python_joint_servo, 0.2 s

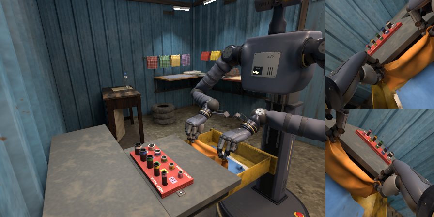R joints 20 39 -61 120 -18 -65 65, 481 -110 802, 39 0 -92, 91 17 39, 0, tips 16 30 123, 23 44 124, 5 42 123, -10 42 56, -22 41 51. L joints 29 37 -71 120 -17 -71 69, 473 78 806, 38 0 -93, -91 20 -37, 0, tips 17 -40 123, 25 -53 125, 5 -53 124, -10 -43 56, -22 -42 51. Torso joints 685. Base. Camera 975 490 1207, -47 -83 -29, -86 51 -5
right.servo_j([0.357, 0.683, -1.073, 2.100, -0.316, -1.135, 1.135])
right.gripper.move(0.000)
right.move_thumb(0.016, 0.030, 0.123)
right.move_index(0.023, 0.044, 0.124)
right.move_middle(0.005, 0.042, 0.123)
right.move_ring(-0.010, 0.042, 0.056)
right.move_little(-0.022, 0.041, 0.051)
left.servo_j([0.498, 0.645, -1.247, 2.103, -0.300, -1.238, 1.208])
left.gripper.move(0.000)
left.move_thumb(0.017, -0.040, 0.123)
left.move_index(0.025, -0.053, 0.125)
left.move_middle(0.005, -0.053, 0.124)
left.move_ring(-0.010, -0.043, 0.056)
left.move_little(-0.022, -0.042, 0.051)
torso.move(0.685)
base.move(0.000, 0.000, 0.000)

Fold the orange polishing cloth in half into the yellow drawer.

right.servo_j([0.333, 0.685, -1.081, 2.099, -0.347, -1.132, 1.150])
right.move_thumb(0.016, 0.045, 0.118)
right.move_index(0.020, 0.037, 0.120)
right.move_middle(0.005, 0.037, 0.120)
right.move_little(-0.021, 0.041, 0.051)
left.servo_j([0.478, 0.649, -1.256, 2.106, -0.328, -1.238, 1.221])
left.move_thumb(0.017, -0.058, 0.116)
left.move_index(0.022, -0.043, 0.121)
left.move_middle(0.005, -0.046, 0.120)
left.move_little(-0.021, -0.042, 0.051)
torso.move(0.684)
